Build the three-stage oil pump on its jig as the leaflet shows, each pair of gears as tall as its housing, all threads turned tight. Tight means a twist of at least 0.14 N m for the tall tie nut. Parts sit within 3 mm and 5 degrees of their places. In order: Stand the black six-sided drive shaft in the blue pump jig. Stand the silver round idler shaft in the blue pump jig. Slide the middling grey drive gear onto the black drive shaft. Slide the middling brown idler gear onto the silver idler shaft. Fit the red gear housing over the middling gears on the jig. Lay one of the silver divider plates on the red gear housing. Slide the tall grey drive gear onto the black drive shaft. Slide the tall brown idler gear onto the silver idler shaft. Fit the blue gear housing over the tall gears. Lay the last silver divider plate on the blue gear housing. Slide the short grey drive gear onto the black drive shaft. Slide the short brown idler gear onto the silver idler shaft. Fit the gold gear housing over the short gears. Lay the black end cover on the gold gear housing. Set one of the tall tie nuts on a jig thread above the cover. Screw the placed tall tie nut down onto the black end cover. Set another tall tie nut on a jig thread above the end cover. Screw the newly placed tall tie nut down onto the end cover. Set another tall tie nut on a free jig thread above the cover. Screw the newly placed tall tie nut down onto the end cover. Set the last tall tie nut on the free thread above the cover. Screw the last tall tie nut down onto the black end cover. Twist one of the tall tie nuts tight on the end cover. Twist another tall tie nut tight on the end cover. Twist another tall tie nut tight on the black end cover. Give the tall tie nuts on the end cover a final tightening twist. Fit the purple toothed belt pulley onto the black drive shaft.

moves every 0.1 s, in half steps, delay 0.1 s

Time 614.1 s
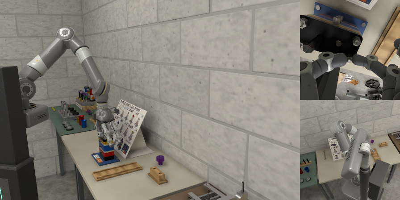C512 R436624602501600500568500427009t500482657i530595676m500514660r470599675e383486649

Rt500497500m500503500
Rt500496500m500504500
Rt500494501i500513493m500507500r500511493
Rt500495500i500520489m500505499r500515491
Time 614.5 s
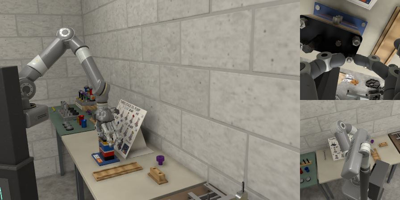C512 R436624602500600500568500427016t500478658i530595676m500518661r470600675e384486649

Rt500498500i500520488r500515490
Ri500517488r500513491
Rt500501500i500511492r500505495
Ri500507494r500507495
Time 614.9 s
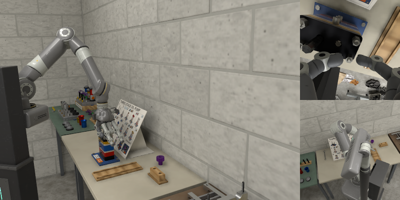C512 R436624602500600500568500427023t500475657i530619661m500522660r470616665e384486649

Ri500503497
Rr500505496
Rr500506495
R500498500i500501499
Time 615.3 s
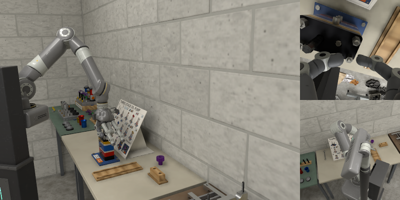C512 R436624602500600500568500427023t500476657i530624657m500522660r470621660e384486649

R500484498500502500500t500502499i500499501m500497499r500501499
R500468498500506500500t500501500i500501500m500499500r500501499
R498454498500512502500t500501500i500499501m500498500
R500446500500518502500i500501500m500500501
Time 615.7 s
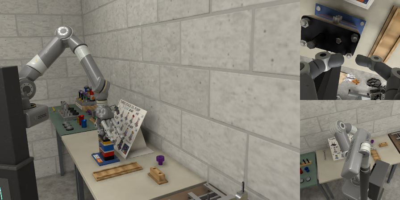C512 R436620602500600500565500424020t500477657i530625657m500520659r470624658e381484649

R502448502500526500500
R504456502500532500500
R508474504500532502500
R512494506500532502500
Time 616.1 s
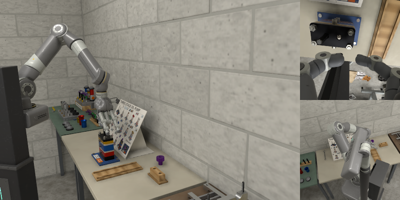C512 R437609602500600500548500412020t500477657i530625657m500520660r470625657e375481651

R516512508500534500500
R516524510500534500500
R516528510500534500500
R516530508500534500500
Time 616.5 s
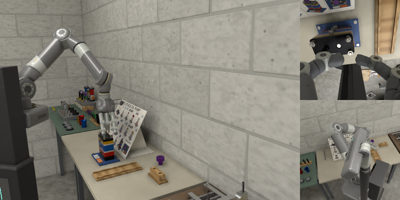C512 R440612604500600500523500403020t500477657i530625657m500521660r470625657e377487656

R514530508500532500500
R514528508500528498500e516540526
R512528506500522498500
R508528504500514500500
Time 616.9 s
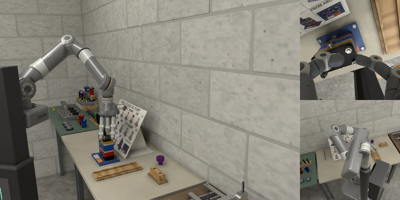C512 R444618606500600500500500400020t500477657i530625657m500521660r470625657e382495662

R504528500500508500500
R500524500
R500514502
R500504500
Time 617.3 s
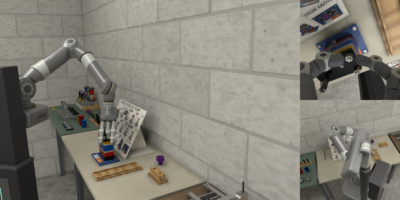C512 R444624606500600500494500400020t500477657i530625657m500521660r470625657e385501663

hold
hold
Rt500503500m500497500
Rt500505500m500495500
Rm500495500
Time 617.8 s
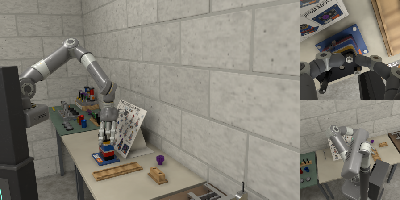C512 R444624606500600500495500400018t500478657i530625657m500519660r470625657e385501663

Rt500504500m500495500
Rt500498500m500495500
Rm500498500
Rt500504498i500498502m500493496r500498502
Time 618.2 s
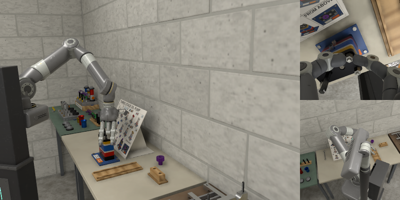C512 R444624606500600500495500400011t500480658i530625657m500514661r470625657e385501663

Rt500510495i500493506m500486491r500495505
R500500502500502500500t500514492m500479486r500493506
R500500500500514500500t500512493i500492506m500480487r500492507
R500498498500528500500t500513493i500492506m500479487r500492506
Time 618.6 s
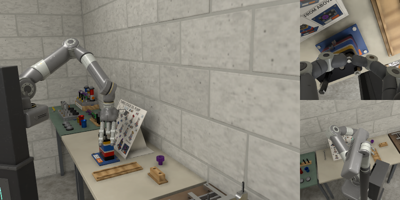C512 R444625606500600500492500400007t500482656i530619662m500512659r470619662e385501663

R498498498500534500500t500513494i500492506r500492506
R498500498500536500500i500492505r500494504
R498500498500536500500i500492505r500498501
R498500498500536500500i500492505
